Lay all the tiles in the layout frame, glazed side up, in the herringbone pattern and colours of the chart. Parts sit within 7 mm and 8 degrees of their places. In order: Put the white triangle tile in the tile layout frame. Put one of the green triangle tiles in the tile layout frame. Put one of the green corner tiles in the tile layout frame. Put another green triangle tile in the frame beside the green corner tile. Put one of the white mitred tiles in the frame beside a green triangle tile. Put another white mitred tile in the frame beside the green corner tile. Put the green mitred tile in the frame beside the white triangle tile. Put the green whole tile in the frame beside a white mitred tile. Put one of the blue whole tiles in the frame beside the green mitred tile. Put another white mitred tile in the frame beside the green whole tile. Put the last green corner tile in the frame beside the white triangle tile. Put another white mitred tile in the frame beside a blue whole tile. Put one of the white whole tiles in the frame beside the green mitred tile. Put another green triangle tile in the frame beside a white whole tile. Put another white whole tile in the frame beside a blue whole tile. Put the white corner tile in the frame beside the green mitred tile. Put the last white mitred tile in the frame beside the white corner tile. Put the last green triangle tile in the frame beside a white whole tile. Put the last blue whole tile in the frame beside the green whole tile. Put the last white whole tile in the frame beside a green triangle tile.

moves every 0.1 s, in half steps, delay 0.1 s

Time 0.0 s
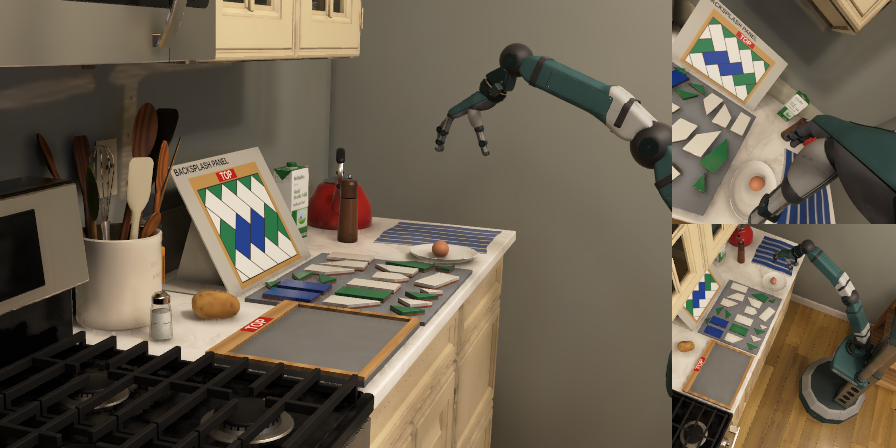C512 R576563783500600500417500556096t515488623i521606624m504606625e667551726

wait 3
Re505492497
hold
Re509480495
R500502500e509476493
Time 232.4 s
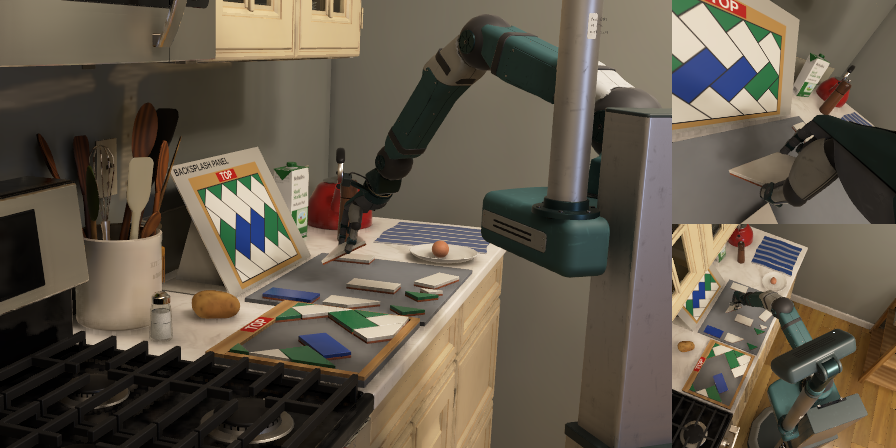C512 R508612741478597491474503596032t516514625i515576626m506544563e566501665

R479500400496442463500
R478500402495442467500
R478500402495442469500
R478500402495442469500
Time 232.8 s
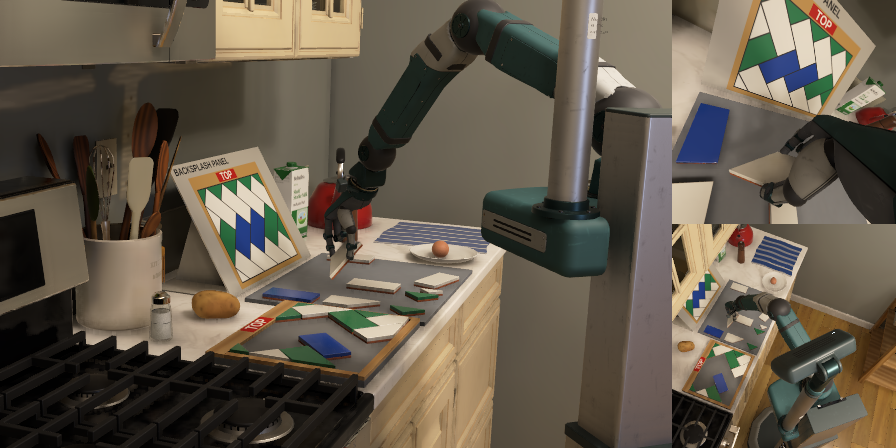C512 R506612720509599486440517578032t516514625i515576626m506544563e561494658

R478500402492440471500
R480502402492440472500
R482502404494440475500
R484502405494438475500
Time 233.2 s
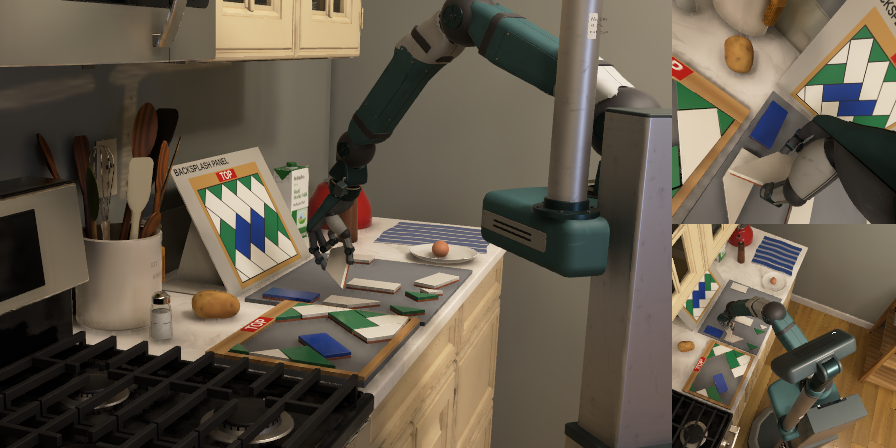C512 R503612701534594492418534546032t516514625i515576626m506544563e555491651

R484500405491438476500
R484500405491438476500
R486502407491438478500
R488502407491438480500
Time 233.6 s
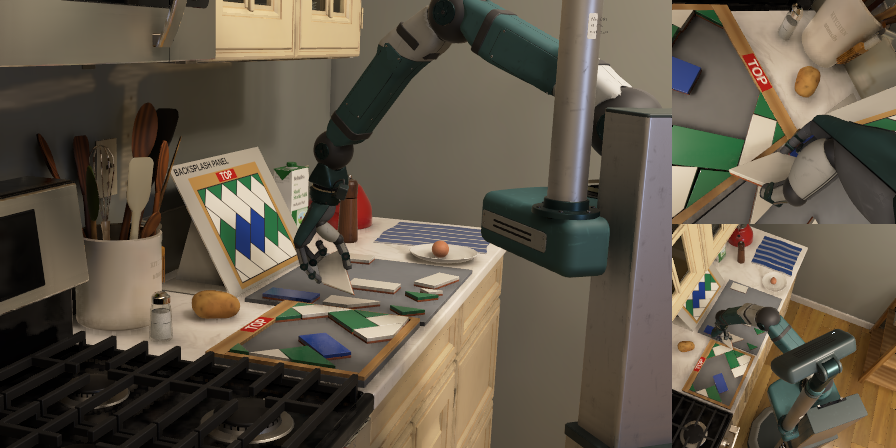C512 R500612682550586507414550505032t516514625i515576626m506544563e549490643

R488504407491438480500
R489504409491438480500
R491506412489438480500
R493504414489440482500
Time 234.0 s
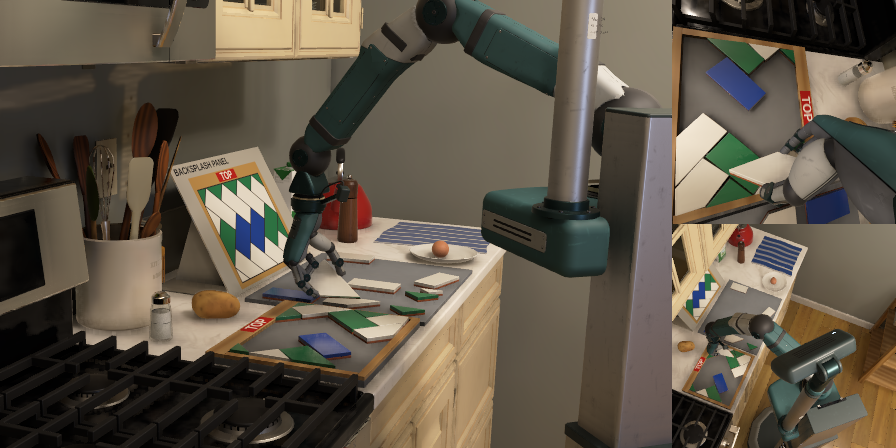C512 R498613663554580526429560465032t516514625i515576626m506544563e543491633

R493506412489438482500
R493508414489438482500
R495510414487438482500
R494510416487440482500
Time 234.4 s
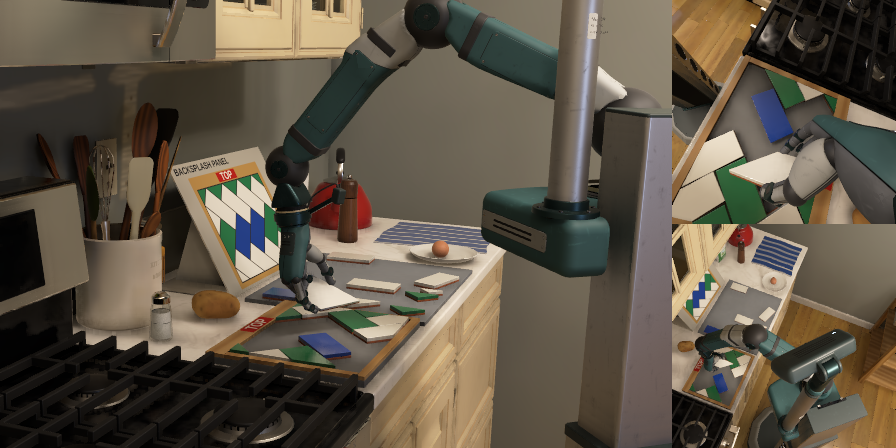C512 R496614645548576544460563434032t516514625i515576626m506544563e537493623

R496510419487440482500
R496512420484440483500
R496512422484442483500
R497512427484446483500
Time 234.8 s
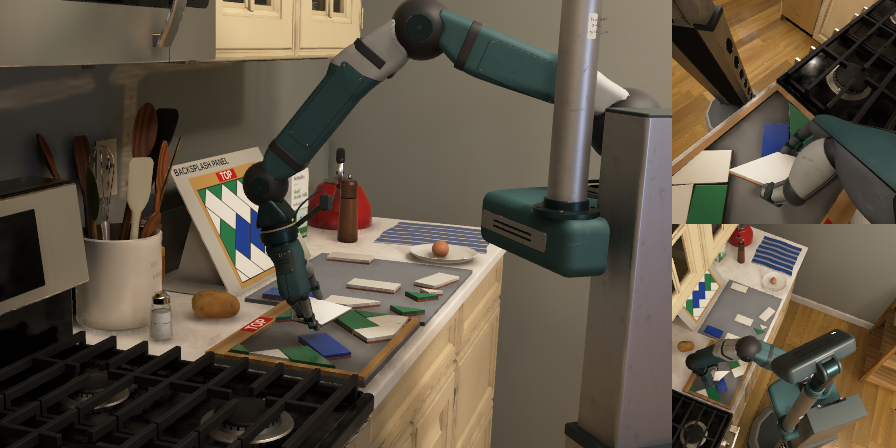C512 R494616627535576555502558418032t516514625i515576626m506544563e532497612

R497510443488458486500
R498508461491470491500
R501504482495484495500
R501500496498496498500
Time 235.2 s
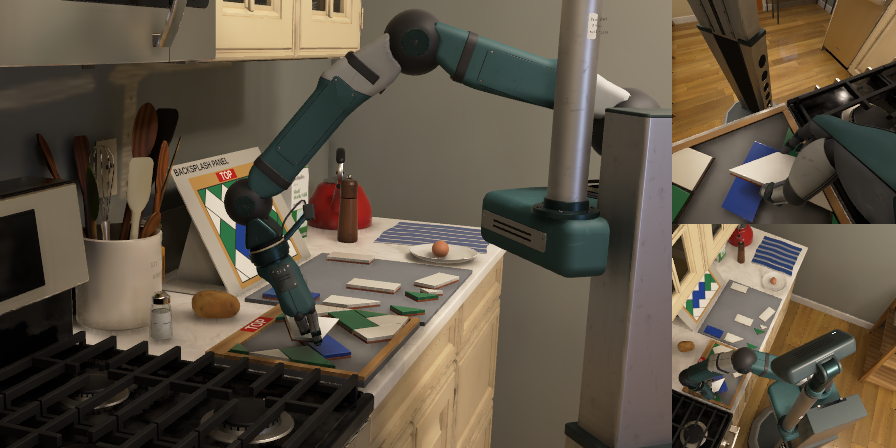C512 R492619614525578557534549419032t516514625i515576626m506544563e529503603

hold
hold
R500500500 B500500499
B500500493
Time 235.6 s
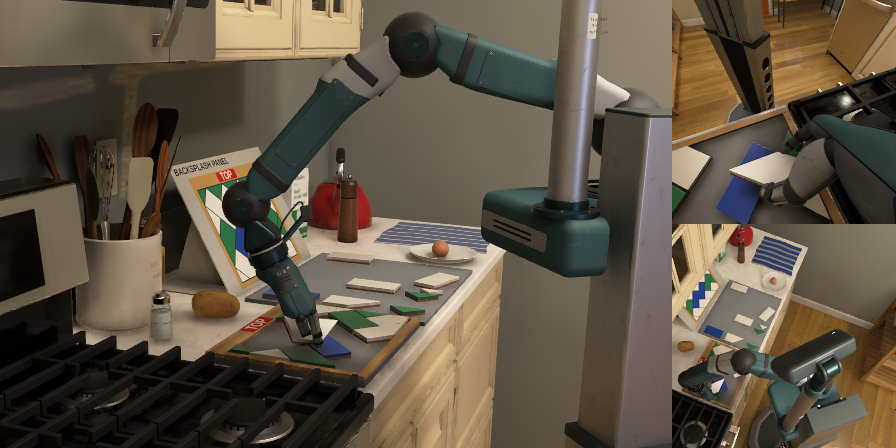C512 R492619614525578557536548420032t516514625i515576626m506544563e529503603

Rt502511498i500489498 B500500482
B500500468
R501500504 B500500456
B500500445
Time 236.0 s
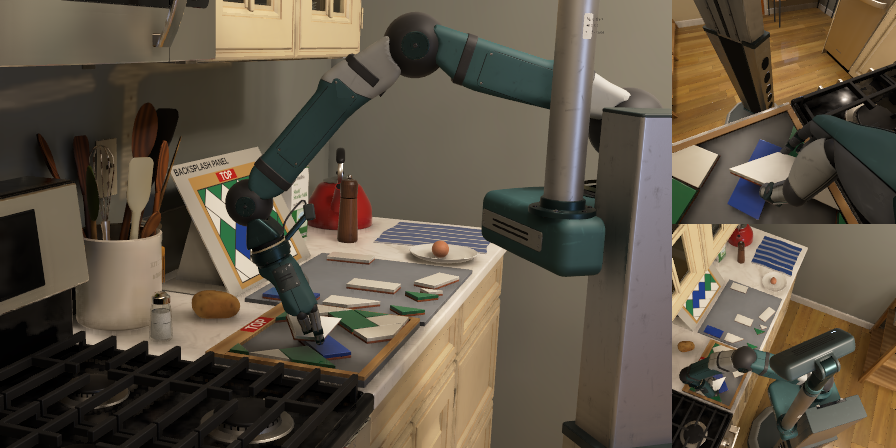C512 R494619619527578556532548418031t517514624i514576625m506544563e530503607

B500500436
R502498502 B500500429
B500500425
Rt500511499 B500500421
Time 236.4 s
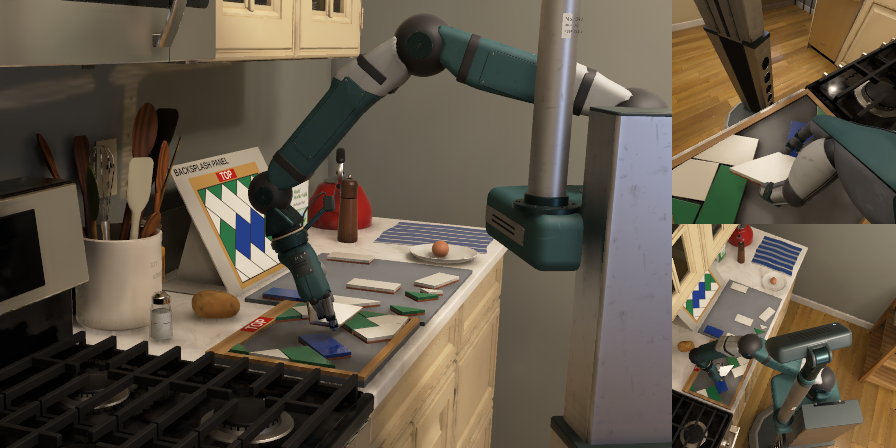C512 R502619641537578550517548414031t517514624i514576625m506544563e535503622

B500500422
B500500425
B500500429
B500500436
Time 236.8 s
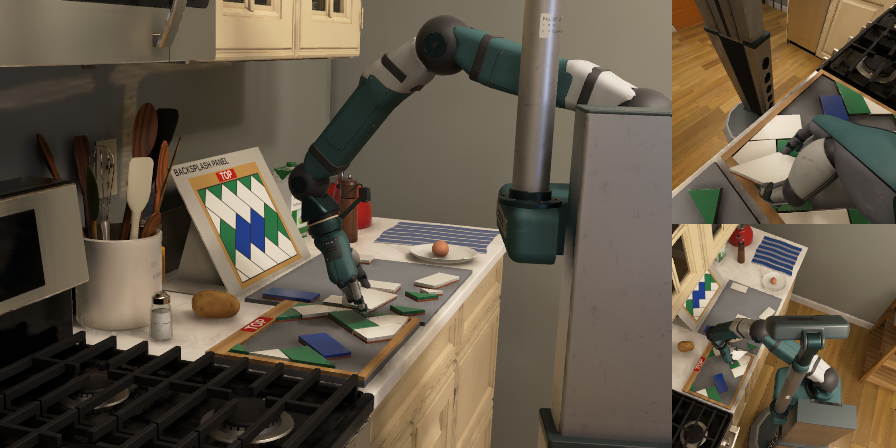C512 R518619665547578541497547412032t517514624i514576625m506544563e546503639

Rt499511499 B500500444
B500500455
B500500468
R499500496 B500500481
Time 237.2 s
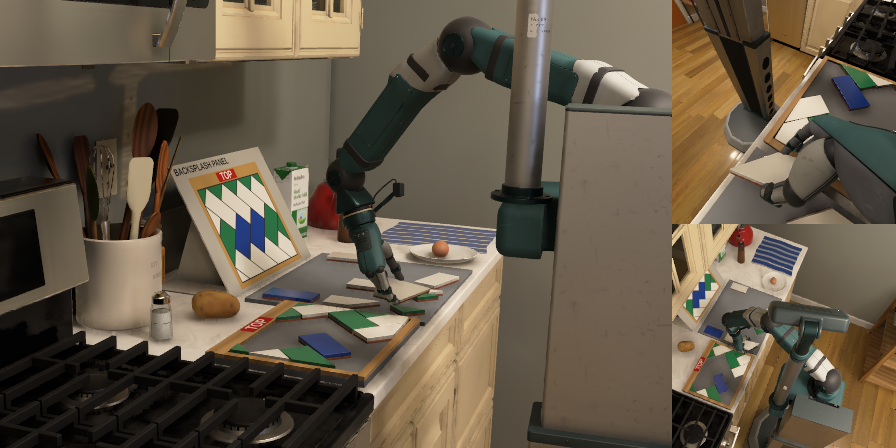C512 R534619680553578532482547414032t516514624i514576625m506544563e556503649

R497500495 B498500493
B490500499
B477500501
B463500501
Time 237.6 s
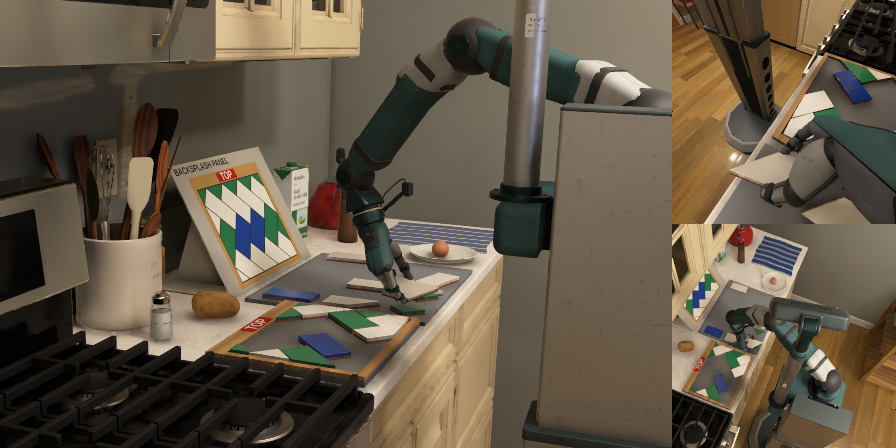C512 R536619681555578530479547414032t516514624i514576625m506544563e558503650

B451500501
B443500500
B438500500
B439500500
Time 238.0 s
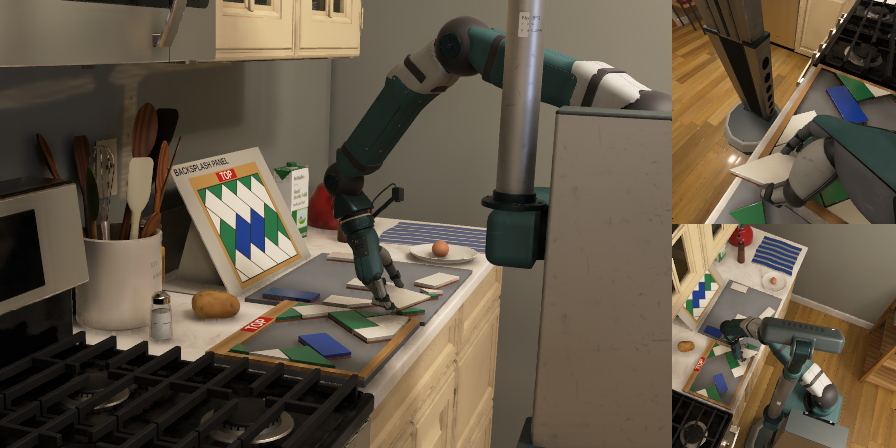C512 R530619663555578530479548414032t516514624i514576625m506544563e552503632

B444500500
B452500500
B464500500
B479500500
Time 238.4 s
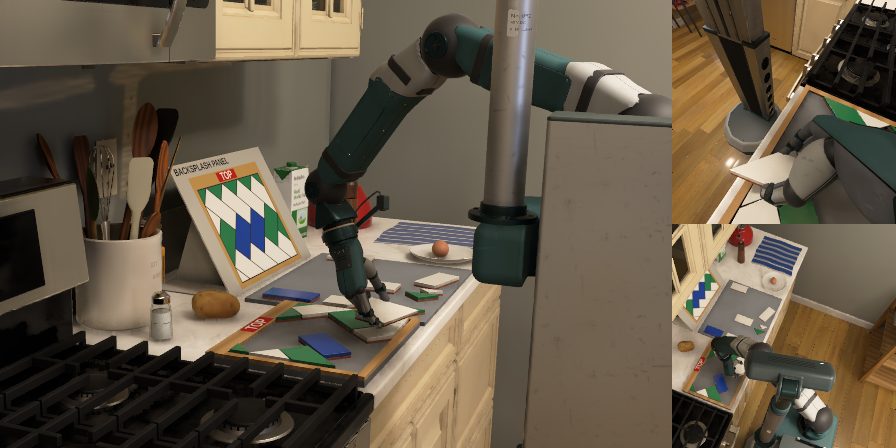C512 R522619640555578531479548415032t516514624i514576625m506544563e544503609

hold
hold
Rt499511499i502489499
hold
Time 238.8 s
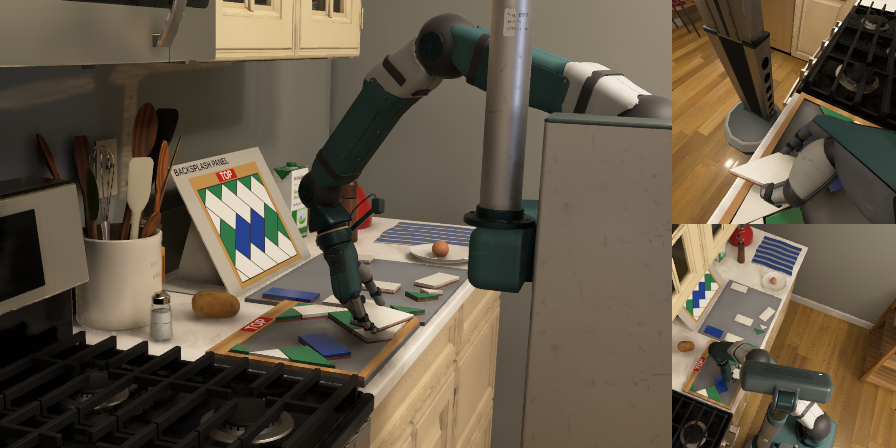C512 R520619635555578530479548415032t516514624i514576625m506544563e542503604

hold
R501492496496492499500
R499488494488482498500
R496488489480470497500
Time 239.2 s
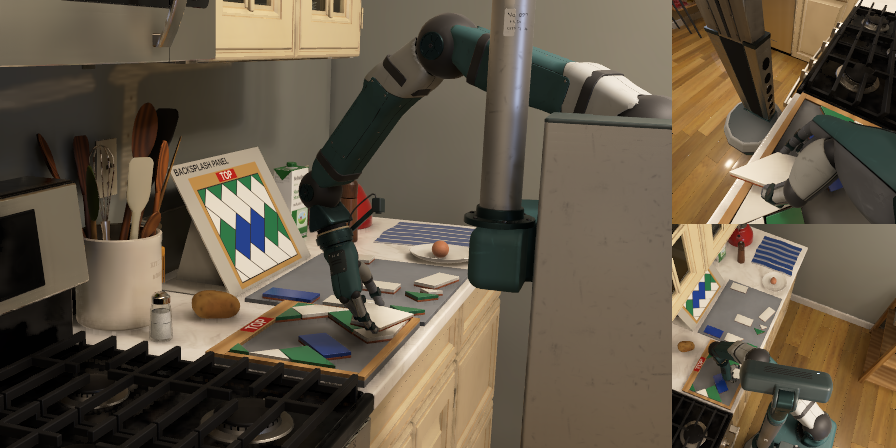C512 R520619635554578531481547414032t514514624i515577626m506544563e542503604

R494494483472458498500
R494498483466454499500
R496500483464456499500
R496502483464456499500t502511499i501488498
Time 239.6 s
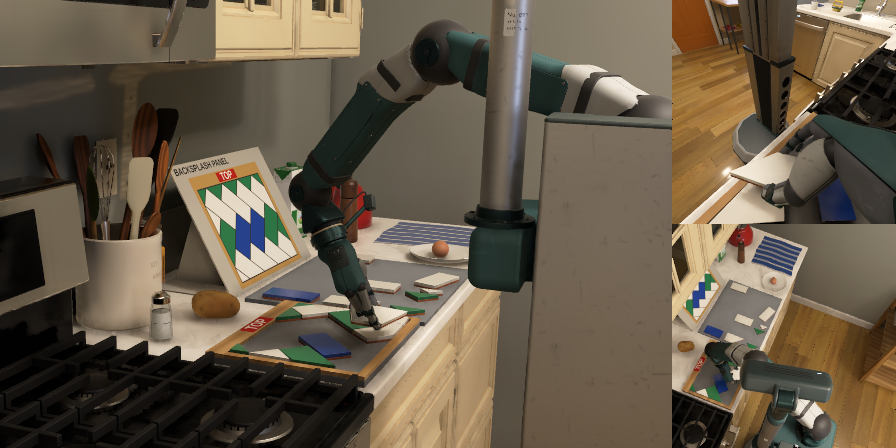C512 R519617632547584529507529405032t514514624i515577626m506544563e540506603

R494506483464460501500
R496510487470468499500
R497510491478478501500
R499506496488488500500
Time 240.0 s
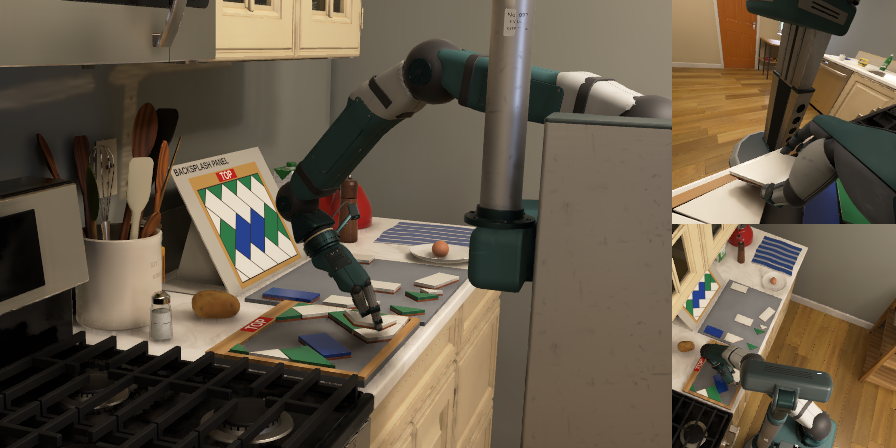C512 R518619629539590519534505406032t515514624i515576625m506544563e537514603

hold
hold
hold
hold
hold
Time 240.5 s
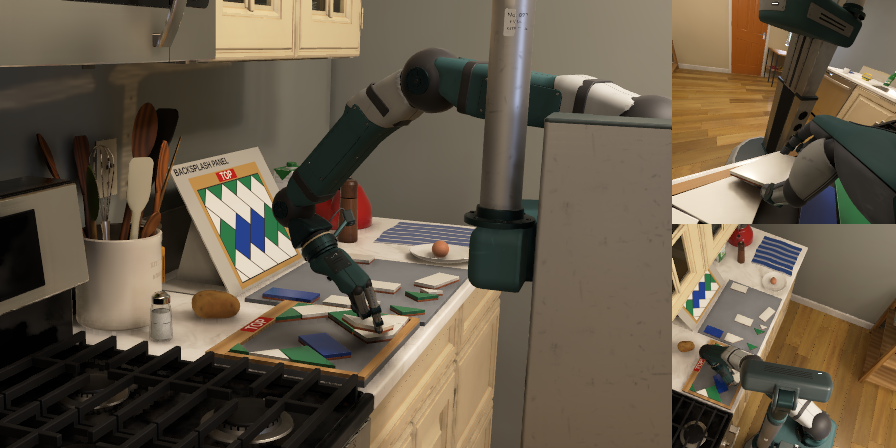C512 R518619628538591516539500408032t515514624i515576625m506544563e537516603

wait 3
R499502492
R498504484500498498500
R498508486
R499512492
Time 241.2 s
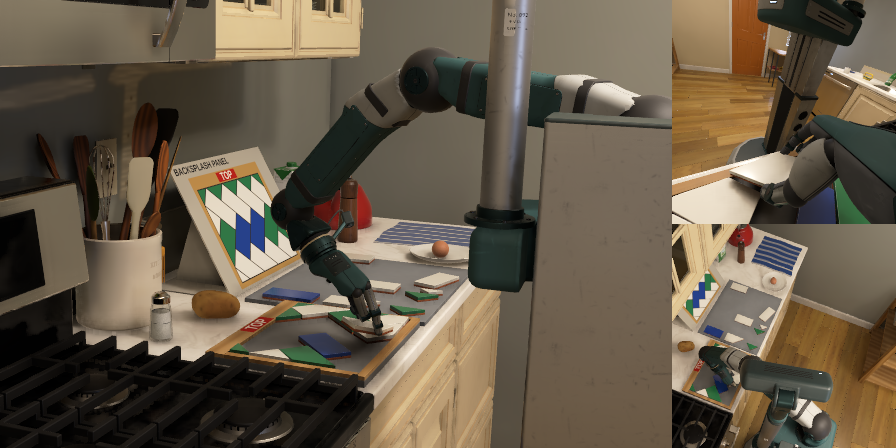C512 R517620626539591517540500408032t515514624i515576625m506544563e536516602

R501514496
R500514498500500500500
R500512500
R500508500
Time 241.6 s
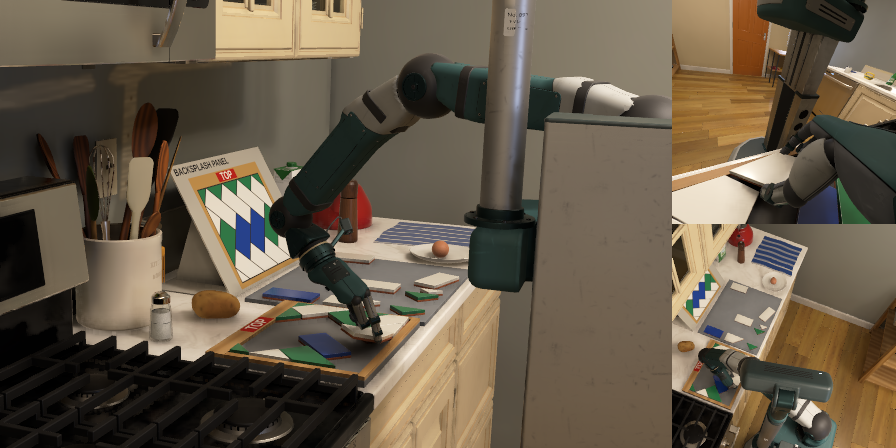C512 R517623626539590517540500408032t515514624i515576625m506544563e535518602

R498512500
R496518497
R498516498500500498500
hold
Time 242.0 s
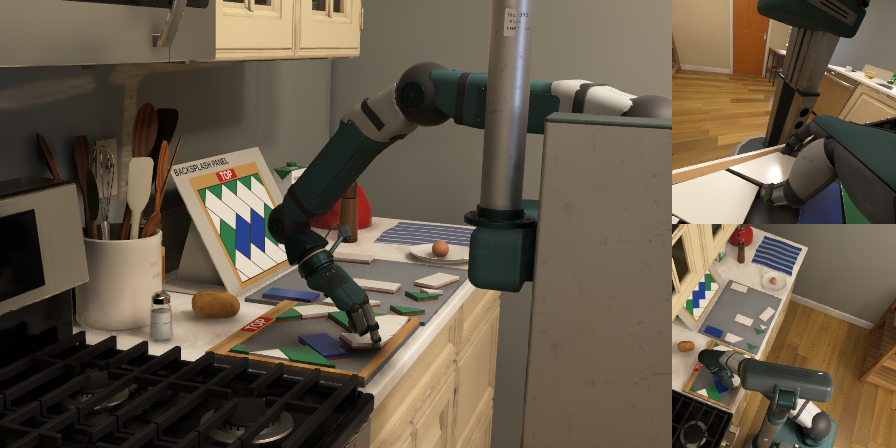C512 R517626625540590517540500409032t515514624i515576625m506544563e535521602

hold
hold
hold
Rt501509500i501492499
Rt500503500i500497500
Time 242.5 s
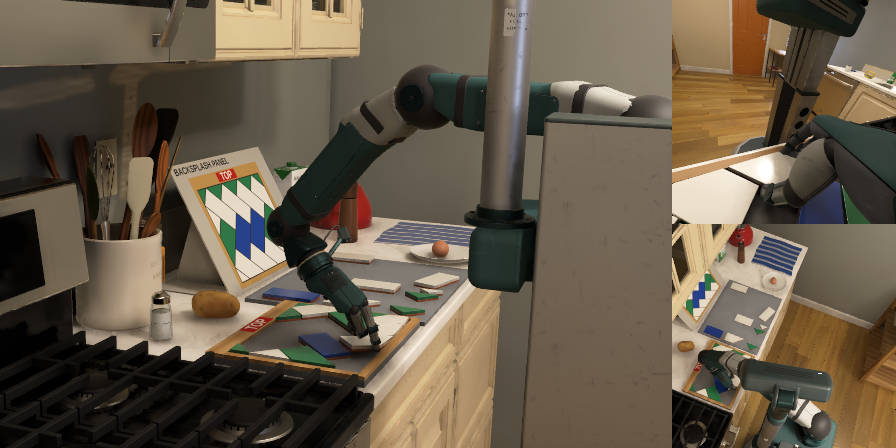C512 R517627625540590517540500408032t515514624i515576625m506544563e535522602

Rt500499500i500501500
Rt500497500i500503500
Rt500496500i500505500
hold
Rt500499500i500504500m500499503
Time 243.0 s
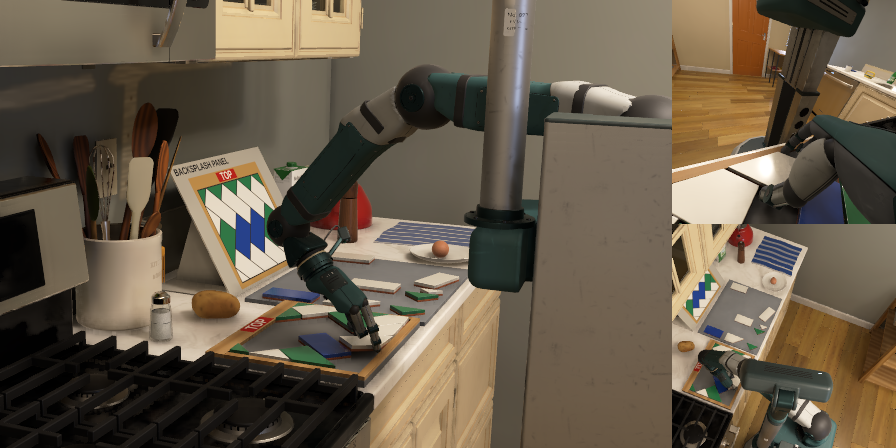C512 R517627625540590517540500408037t515511625i515579626m506544563e535522602

Rt500501500i500502500m500499506
hold
hold
Ri500502500
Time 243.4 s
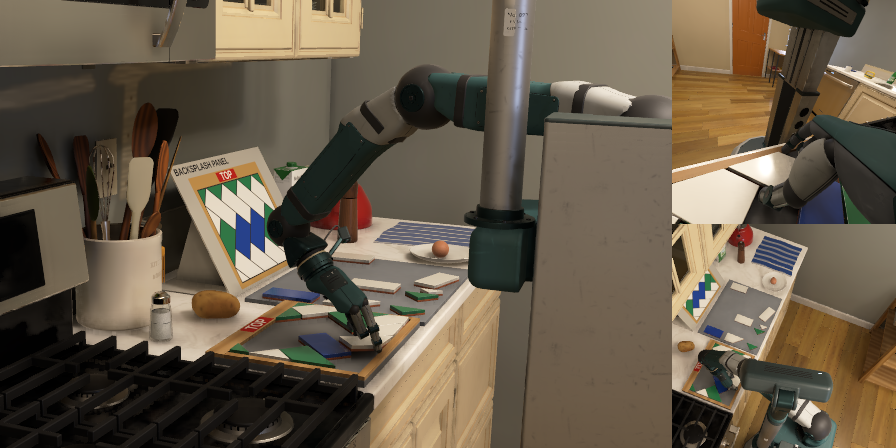C512 R517627625540590517540500408038t515510625i515582626m506543568e535522602

hold
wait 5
R500492500m500500505
R500482500502500500500
R500474498506504501500i500499500
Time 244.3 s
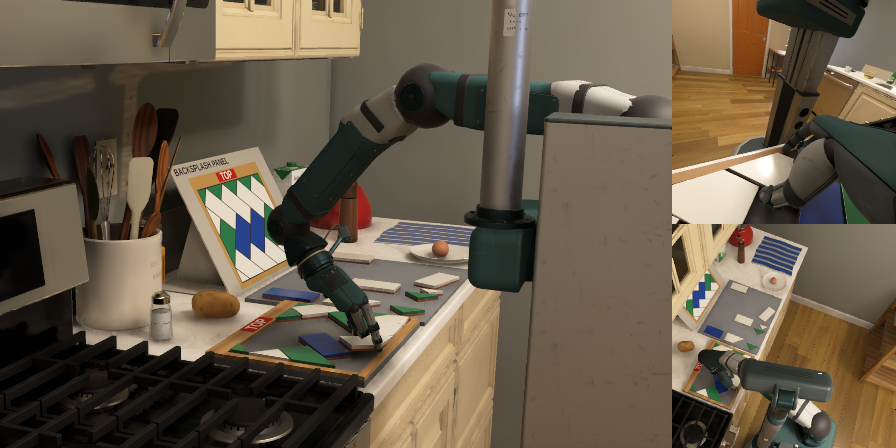C512 R517626625540590517540500408038t515510625i515584626m506543572e535522602

R501468496512510500500
R503460490526522500500
R504454484538534500500
R505468483546544503500
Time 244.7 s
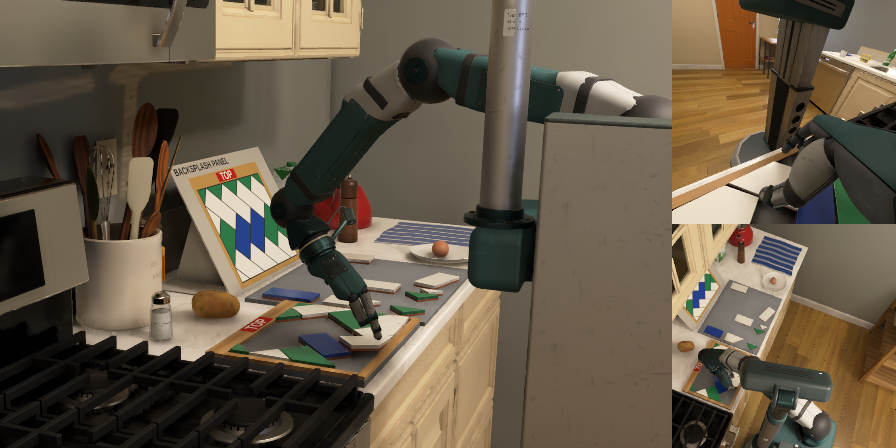C512 R517618624542587525529513405038t515510625i515583626m506543574e536512600

R506488485546550505500
R506500487544552507500
R506502489541554508500
R508500489539556510500
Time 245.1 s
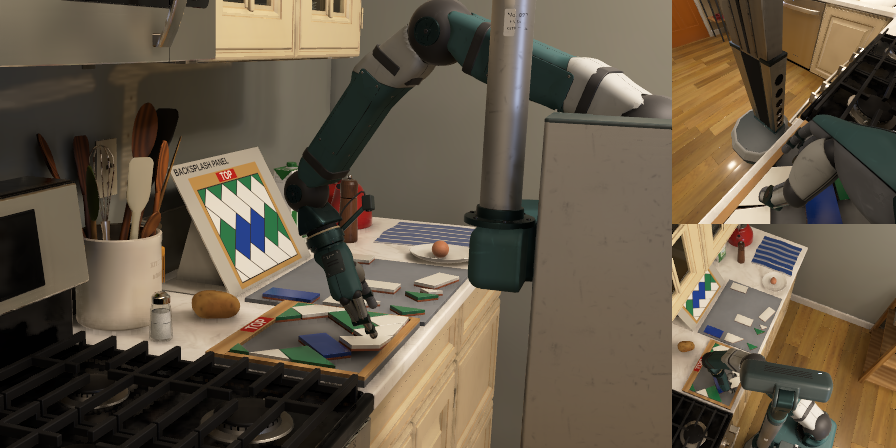C512 R518616621551578536494544411038t515510625i515583626m506543574e538498596

R508500489535558511500
R507500491532558513500
R507500491530560515500
R507498491528562518500
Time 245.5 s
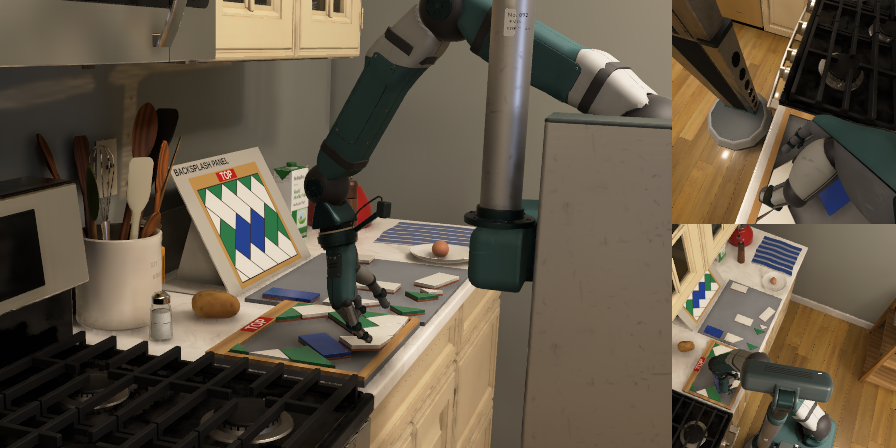C512 R519616618559575531456562435038t515510625i515583626m506543574e541489593

R507498491525562520500
R509498493521560519500
R509500491519562521500
R509504491517562523500
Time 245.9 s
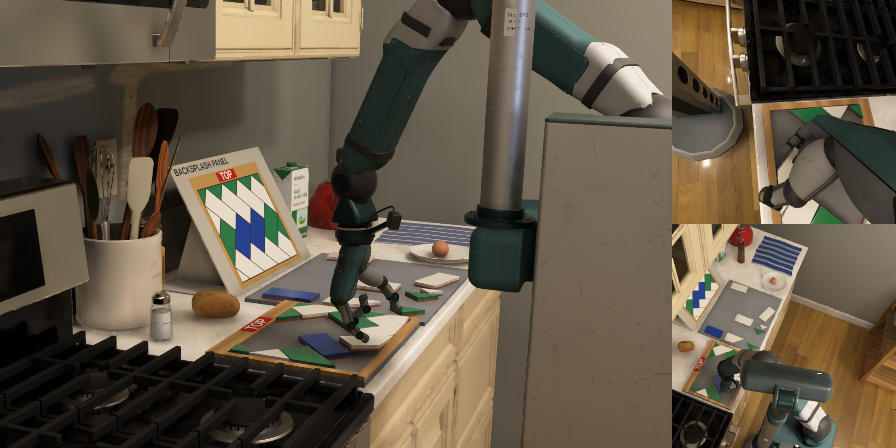C512 R521616616560579517426562474038t515510625i515583626m506543574e546482592

R510506489514562524500
R510508489512562528500
R512512490510562530500
R512516490508560529500
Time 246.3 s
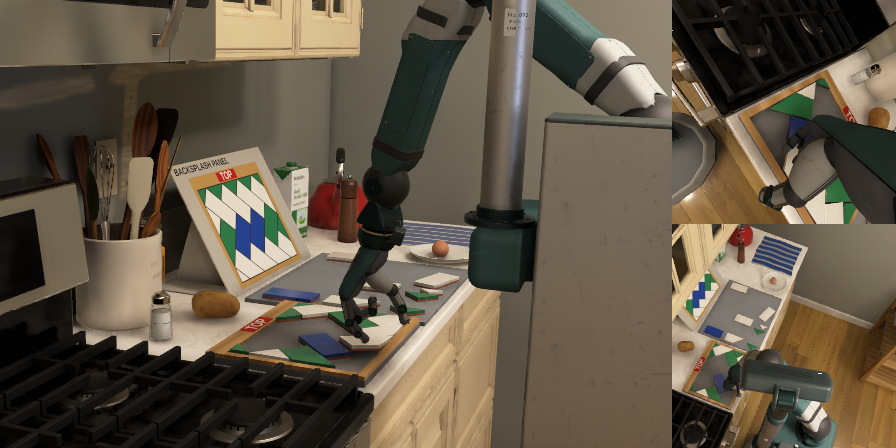C512 R522617613547588500413547517038t515510625i515583626m506543574e550477591

R512518490504554527500
R509516491503544523500
R509514495501530518500
R505508497500516510500
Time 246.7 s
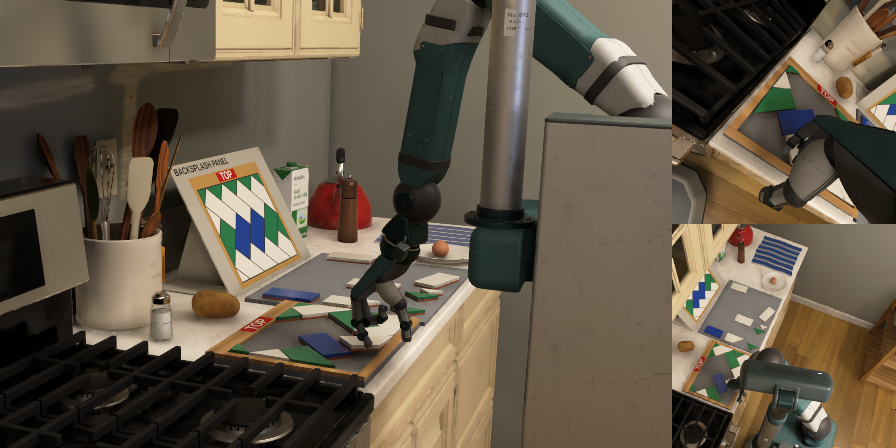C512 R523621610528595489419530550038t515510625i515583626m506543574e551476592

hold
hold
R502500500
R502500500500500500500
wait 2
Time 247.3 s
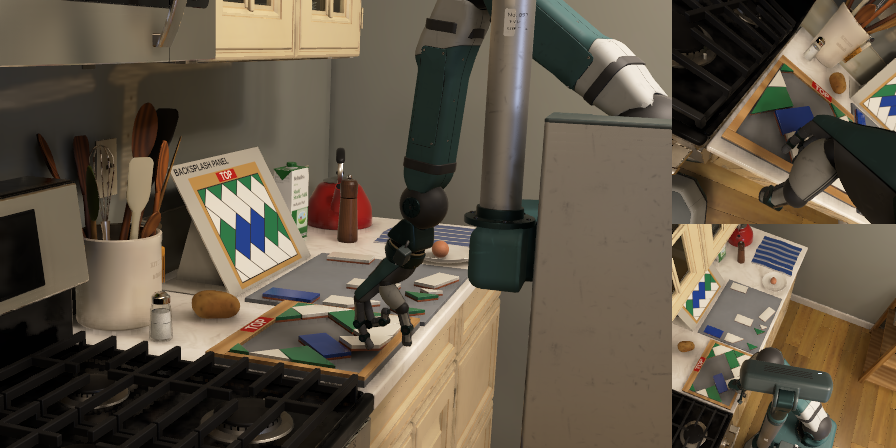C512 R524622610525596488420528553038t515510625i515583626m506543574e551477592

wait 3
R500506500
R500514500
R500516502
R500514502
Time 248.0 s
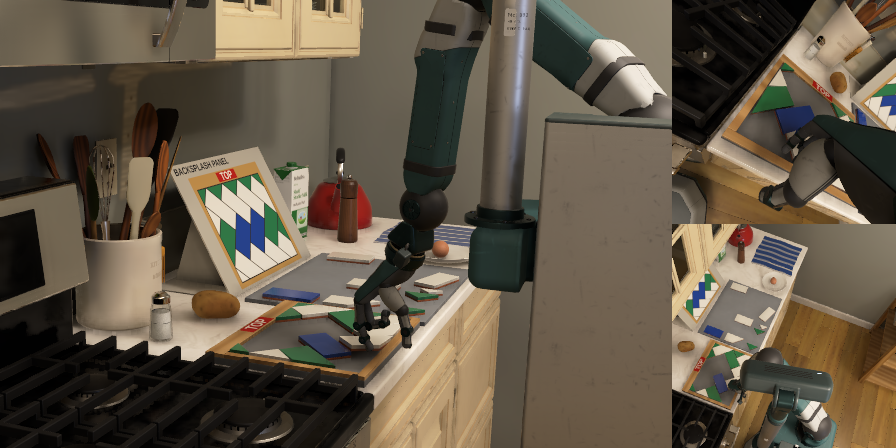C512 R524623610525596488420528553038t515510625i515583626m506543574e550478593

R498510500
R498506500
R499502504
R501500506
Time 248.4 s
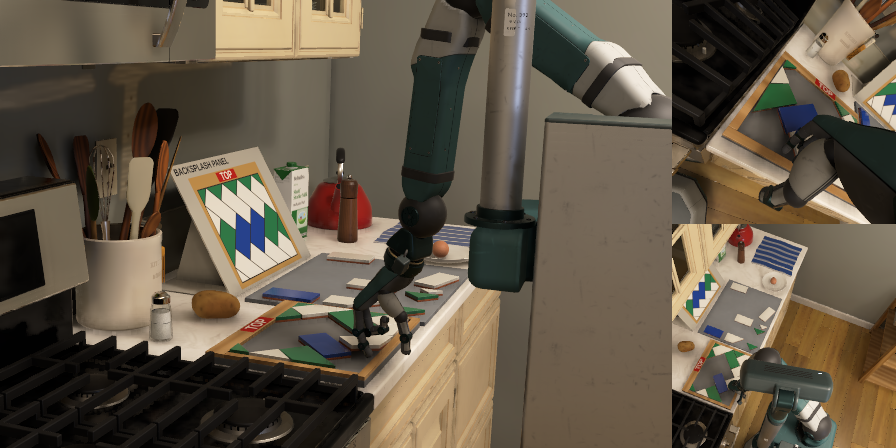C512 R523626610525596488420528553038t515510625i515583626m506543574e549480594

R501500508
R499500508502500500500
R499500508
R499500508i500501500
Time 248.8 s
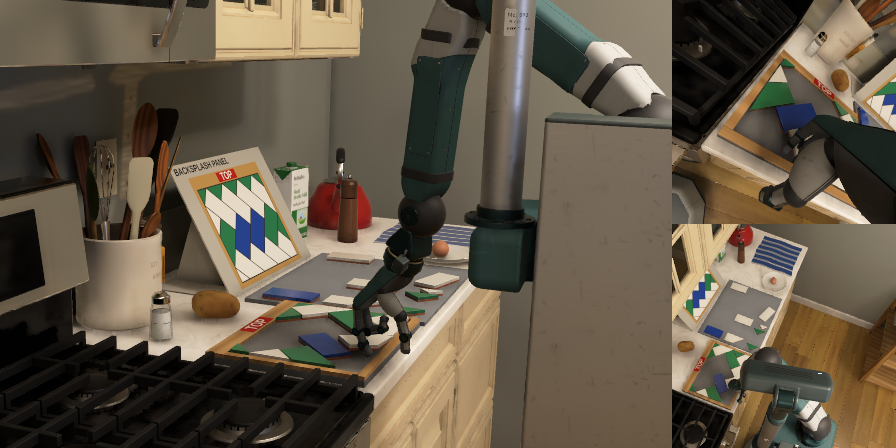C512 R523626612525596488420527553038t515510625i515582626m506543574e549481595

hold
hold
R500496498
R500490498i500501499
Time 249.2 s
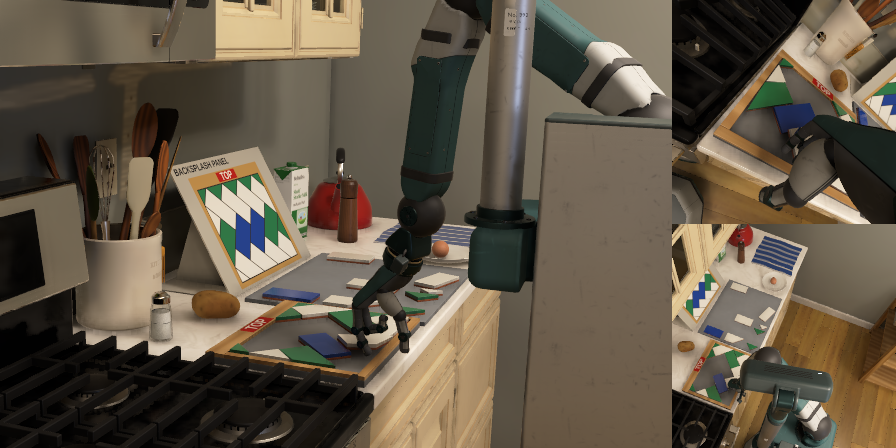C512 R523626613525596489420527553038t515510625i515582626m506543574e549481595

R502482498
R502478498
R502484498
R500494500i500500501
